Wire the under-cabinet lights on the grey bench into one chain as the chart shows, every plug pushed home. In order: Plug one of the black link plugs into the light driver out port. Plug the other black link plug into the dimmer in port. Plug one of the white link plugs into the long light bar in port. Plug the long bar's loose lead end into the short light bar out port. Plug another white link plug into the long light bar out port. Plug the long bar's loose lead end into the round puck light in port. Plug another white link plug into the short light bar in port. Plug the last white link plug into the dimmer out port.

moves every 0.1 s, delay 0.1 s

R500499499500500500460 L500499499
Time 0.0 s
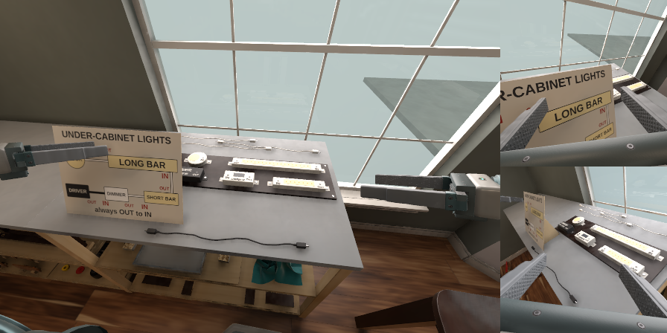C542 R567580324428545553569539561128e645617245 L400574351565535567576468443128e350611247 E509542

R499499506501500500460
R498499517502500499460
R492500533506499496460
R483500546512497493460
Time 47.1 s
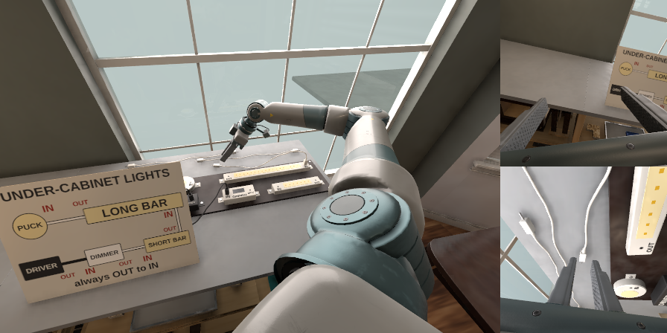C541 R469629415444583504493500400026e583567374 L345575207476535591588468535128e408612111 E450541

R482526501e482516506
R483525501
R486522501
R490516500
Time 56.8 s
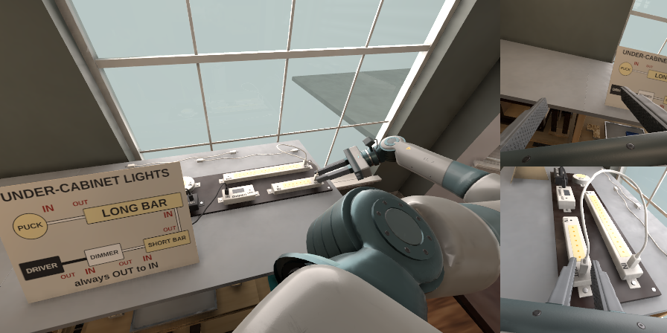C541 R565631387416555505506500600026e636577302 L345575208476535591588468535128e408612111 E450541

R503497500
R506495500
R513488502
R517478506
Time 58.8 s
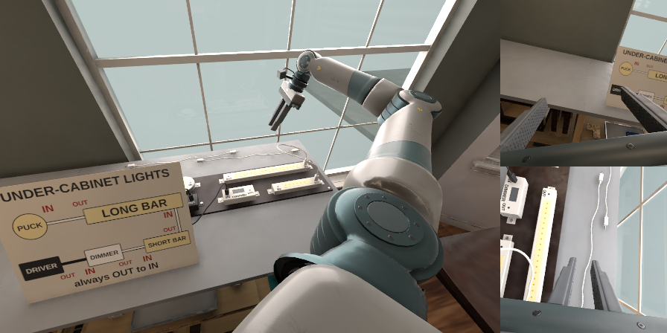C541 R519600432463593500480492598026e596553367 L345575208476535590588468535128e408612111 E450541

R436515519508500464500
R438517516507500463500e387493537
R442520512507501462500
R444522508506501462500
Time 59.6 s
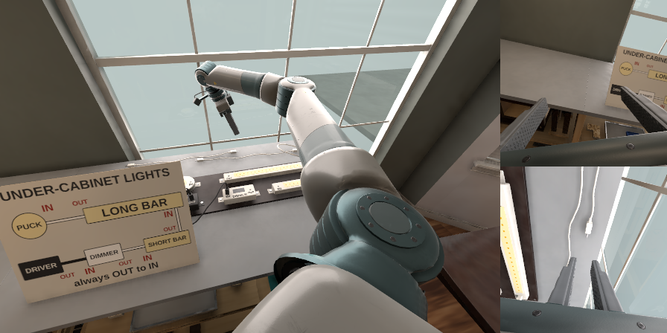C541 R482612441538592512476498597026e527552386 L345574207476536590588468535128e408612111 E450541

R472539493502500486500
R483536494
R493525497
R498514498
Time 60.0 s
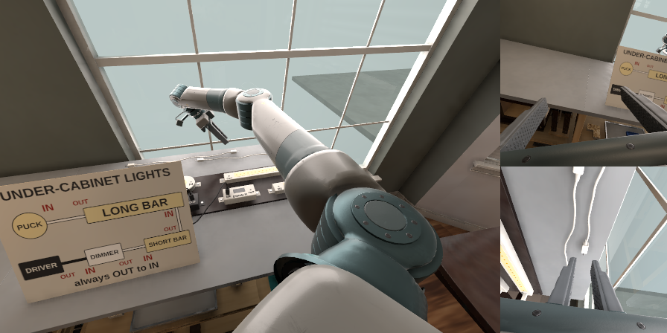C541 R471624440555582513476500597026e503559381 L346575207476535591588468535128e409612111 E450541

hold
hold
hold
R502500500
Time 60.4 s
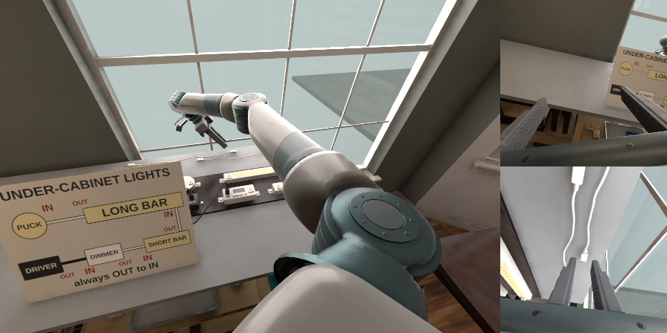C541 R470628439556582514476500597026e501561381 L345575207476535591588468535128e409612111 E450541

hold
hold
R502500500
R503500500
hold
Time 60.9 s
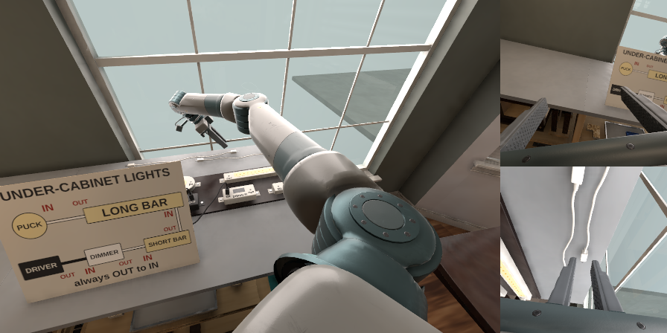C541 R470628439556582514476500597026e501561381 L345575207476535591588468535128e409612111 E450541

hold
hold
hold
R506506501500501500500
R511513503500502500500
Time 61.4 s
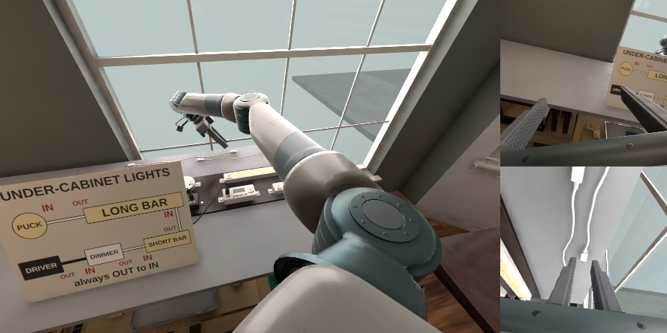C541 R470628439556582514476500597026e502561381 L345575207476535591588468535128e409612111 E450541

R517521505
R520526505
R520525505
R517522503
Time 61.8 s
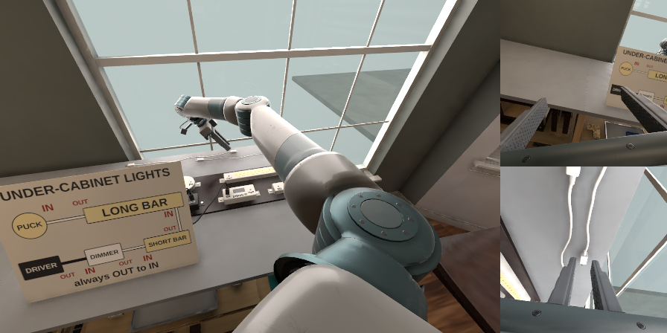C541 R474633441556582513478500597026e504563381 L345575207476535591588468535128e409612111 E450541

R513516502
R509511501
hold
R503503500
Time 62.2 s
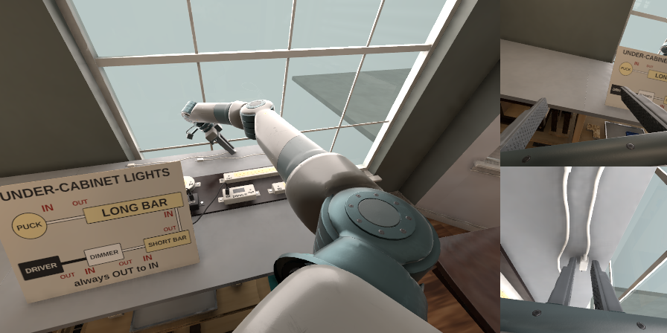C541 R479640442556582513478500597026e507567382 L345574207476535591588468535128e409612111 E450541

hold
R501500500500500500474
hold
hold
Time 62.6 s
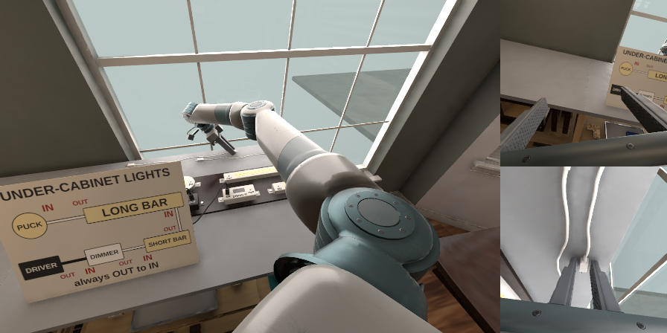C541 R479640442556582513478500597013e507567382 L345575207476535591588468535128e409612111 E450541

hold
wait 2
R501491499
R502480498500500501500
R504465497500500505500
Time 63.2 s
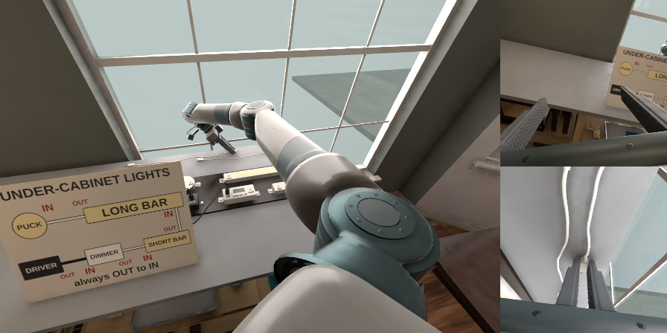C541 R479640442556582513477500597013e507567382 L345575207476535591588468535128e409612111 E450541

R505454495500500511500
R506450493500499521500
R505450491500498530500
R504452489499497536500
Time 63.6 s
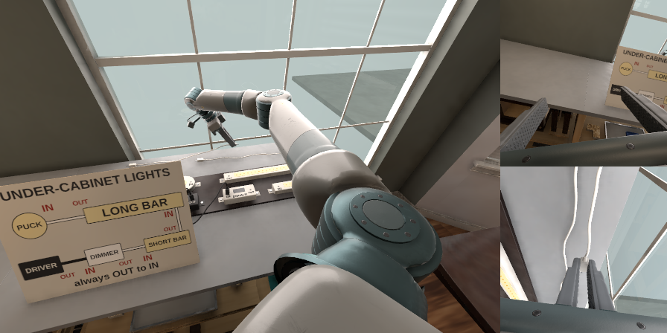C541 R480627440545588514477496597013e518559385 L345575207477535591588468535128e409612111 E450541

R504452487499496540500
R504450483498494542500
R504448479498493543500
R506446472497492543500
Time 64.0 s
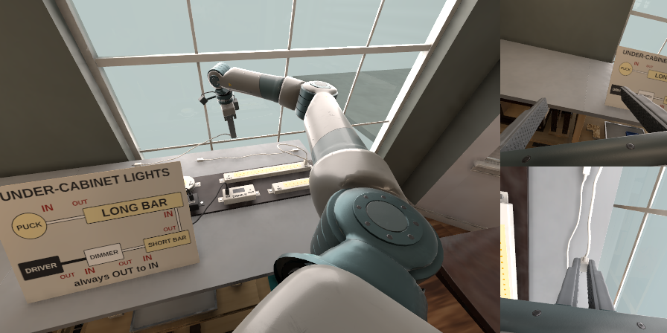C541 R481610436499599514475486596013e555554384 L345574207477535591588468535128e408612111 E450541

R508446465495491542500
R509451454493490541500
R509459443491490540500
R506480433488489537500
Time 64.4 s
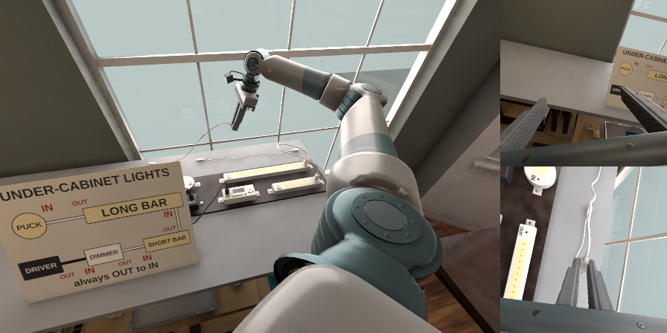C541 R483596423456590507473480594013e583554375 L345574207477535591588468535128e408612111 E450541

R502502427485490533500
R496526431482490529500
R491544439479492524500
R488554453479494520500
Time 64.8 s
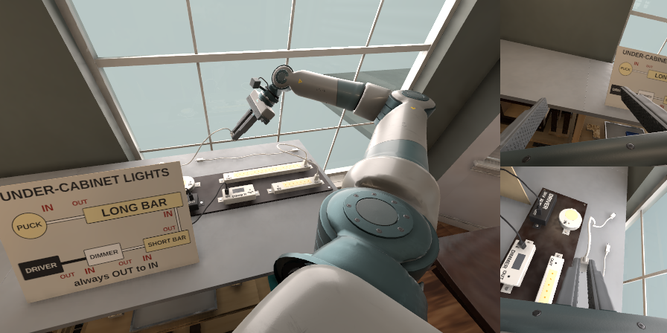C541 R482600402431571487468486594013e600554364 L345574208476535591588468535128e408612111 E450541

R488558465481497515500
R490555477486499510500
R492548485491500506500
R495538491
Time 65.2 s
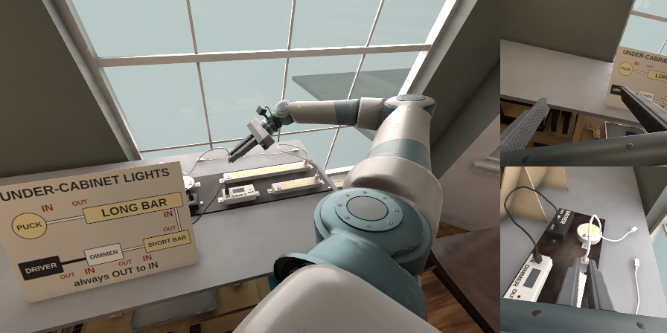C541 R479615393423558474466498594013e600555364 L345574207476535591588468535128e408612111 E450541

R497528495
R500517498
hold
hold
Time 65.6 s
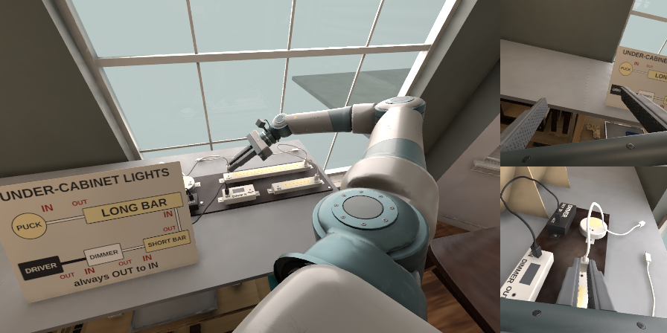C541 R478624392422556472467500594013e597557366 L345574207476535591588468535128e408612111 E450541

R500500499
hold
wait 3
R499498498
hold
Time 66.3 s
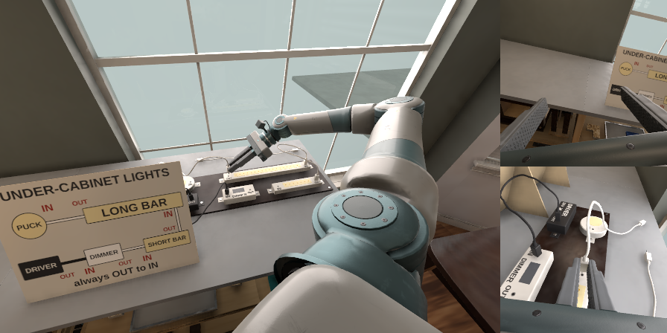C541 R478625392422556472467500594013e597557366 L345574207476535591588468535128e408612111 E450541

hold
R499498499
hold
hold
hold
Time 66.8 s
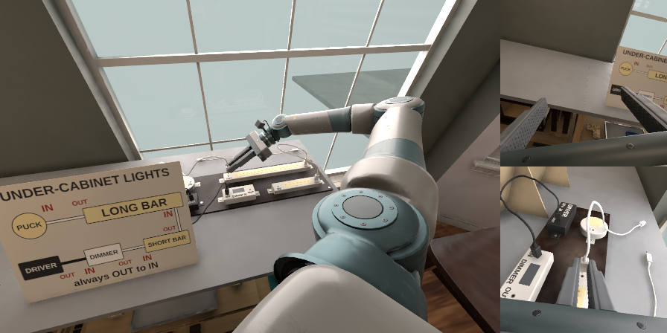C541 R477624391422556472467500594013e597557366 L345574207476535591588468535128e408612111 E450541

R500502500
R500505501
R500509501
R500511501
R500512500
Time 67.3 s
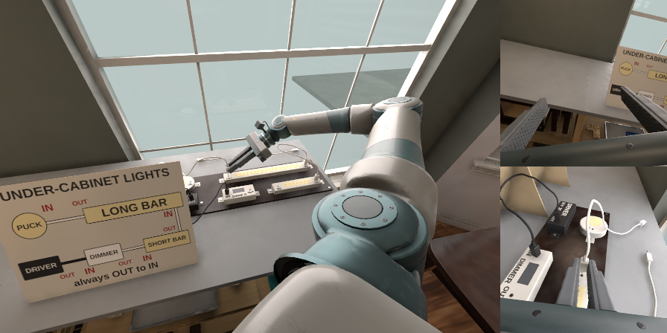C541 R477626392422556472467500594013e596558367 L345574207476535591588468535128e408612111 E450541

R501512499
R501512499
R501515499
R500515499
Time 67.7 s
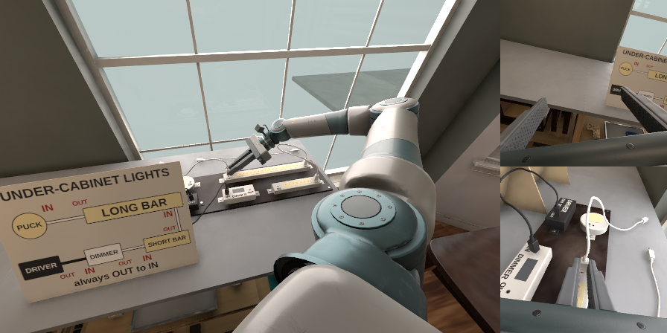C541 R477629392422555472467500594013e595559368 L345574208476535591588468535128e408612111 E450541

R500515499
R500514499
hold
hold
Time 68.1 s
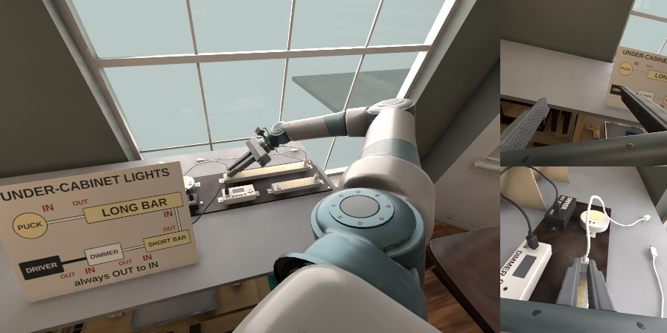C541 R477631393421555472467500594013e594560369 L345575208476535591588468535128e408612112 E450541

hold
hold
R500506499
R500500499
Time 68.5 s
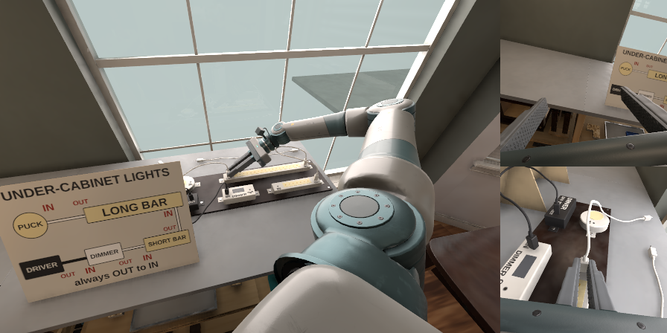C541 R477631393421554472467500594013e594560369 L345575208476535591588468535128e408612112 E450541

R500498499
R500497499
hold
hold
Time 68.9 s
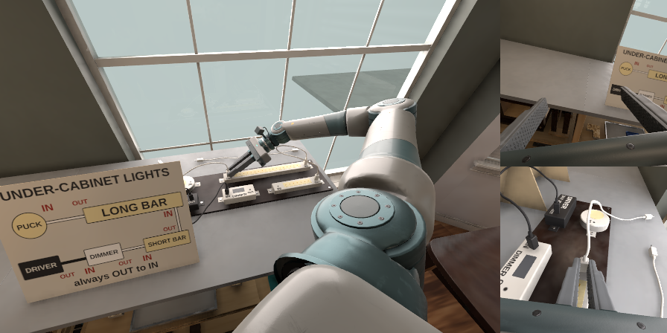C541 R477631392422556472466500594013e595559368 L345574208476535590588468535128e408612111 E450541

hold
hold
R501499499500500500500
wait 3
R501498499500500500513
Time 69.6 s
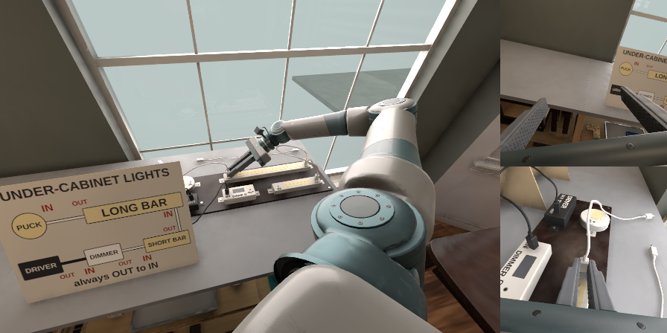C541 R477631392422556472467500594013e595559368 L345574207476535591588468535128e408612111 E450541

hold
R501497499
hold
hold
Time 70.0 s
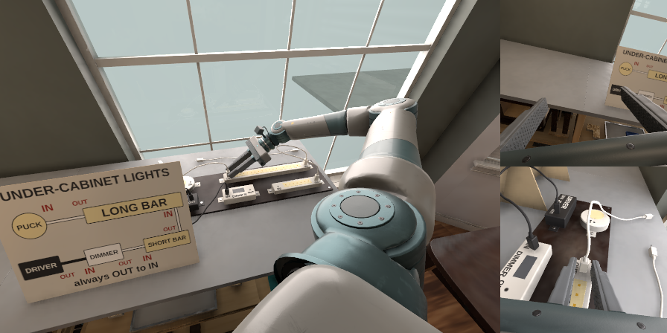C541 R477631392422556472467500594026e595559368 L345574207476535591588468535128e408612111 E450541

R501499500
R502498500
R503497501
R507493502
R513486505
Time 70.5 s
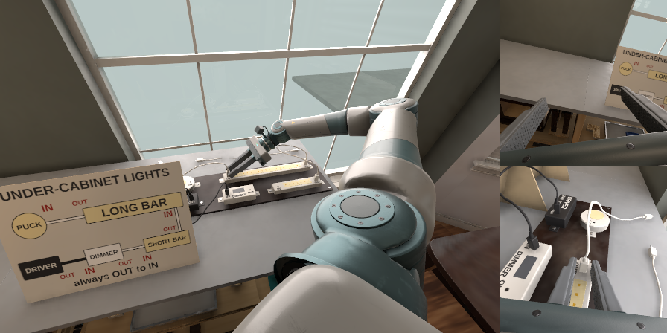C541 R477630392422556472467500594026e595559368 L345574207476535591588468535128e408612111 E450541

R517475510501499500500
R516460516505496500500
R508449521510491498500
R495446522519485496500
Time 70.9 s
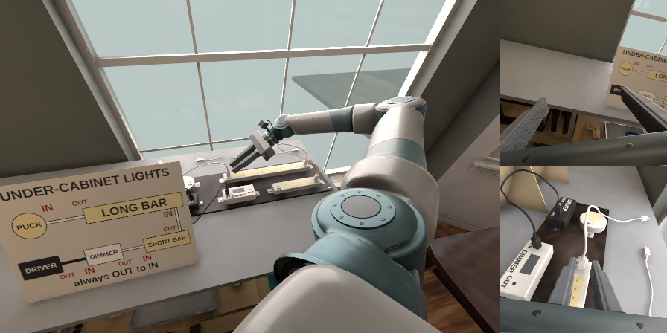C541 R482622396423557472465498594026e598556365 L345574207476535591588468535128e408612111 E450541

R481450522525480494500
R469459520530476493500
R461467518533475493500
R455474516534474493500
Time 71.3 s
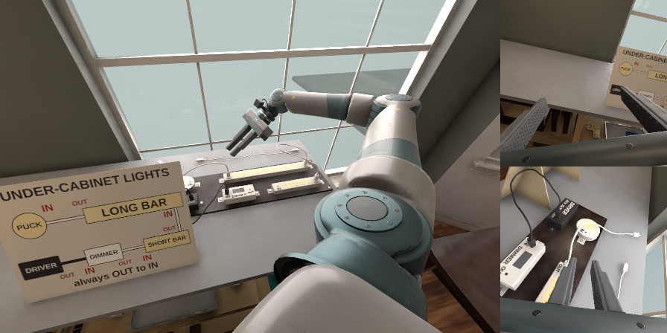C541 R478609402431567472448481583026e592557369 L345574208476535591588468535128e408612111 E450541

R451480514534474493500
R447485513534474492500e438496528
R445491512534474492500
R444495510534473491500
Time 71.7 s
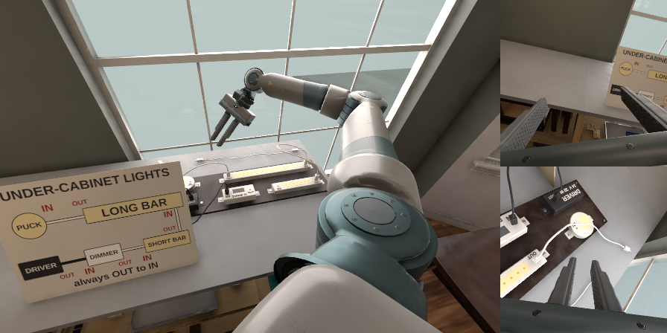C541 R461602407445581483424459550026e570557380 L345574207476535590588468535128e408612111 E450541

R443499509534473491500
R443504508533473491500
R443508507533473491500
R444512506533473491500
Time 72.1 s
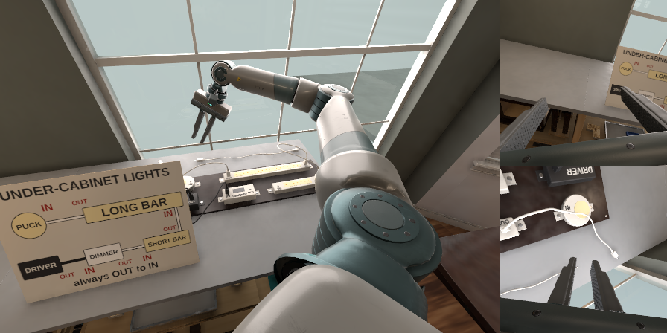C541 R446601410455589497412456514026e555555384 L345574207476535590588468535128e408612111 E450541

R444515505533473491500
R445518504533473491500
R446523503533473491500
R448527503532472491500
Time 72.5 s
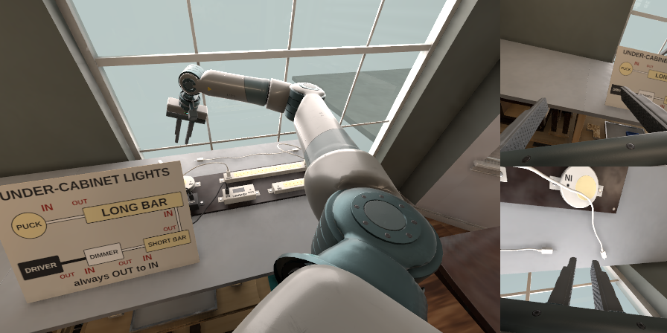C541 R428606412462591516409467474026e537555386 L345574207476535590588468535128e408612111 E450541

R449531502531473491500
R452537501527476492500
R456539501521481494500
R466539502513488497500
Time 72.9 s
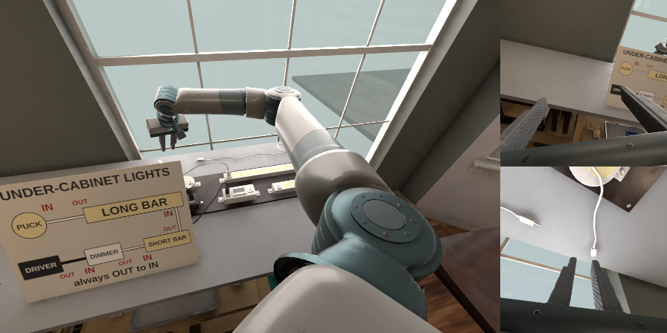C541 R410617412463585537422493438026e518560385 L345574207476535591588468535128e408612111 E450541

R476533503507494499500
R487521503
hold
hold
